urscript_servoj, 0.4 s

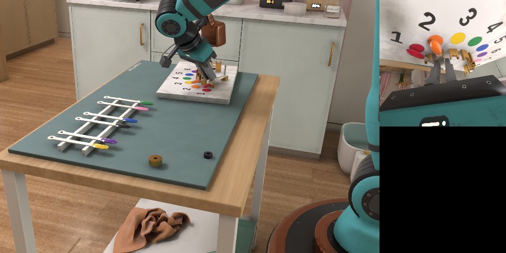R joints 11 4 120 -36 74 127, 545 -224 776, -32 -51 -80, 85 -53 0, 13. Camera 254 881 1138, 27 -87 -42, -95 -31 4
servoj([0.1955, 0.0706, 2.1030, -0.6259, 1.2914, 2.2159])
rq_move(225)

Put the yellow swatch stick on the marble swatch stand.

servoj([0.1535, 0.0035, 2.0996, -0.6662, 1.2777, 2.0796])
rq_move(211)
